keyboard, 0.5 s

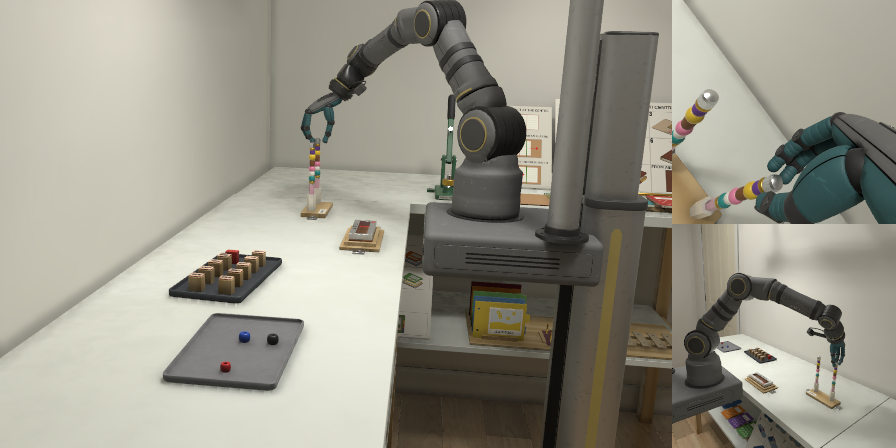R -36 199 1759, 2 100 2, -100 2 -4, 18, tips 13 24 105, 20 55 105, 5 54 105. Base. Camera 1174, 1 23 97, 100 -3 0

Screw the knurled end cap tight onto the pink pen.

> d1 q6
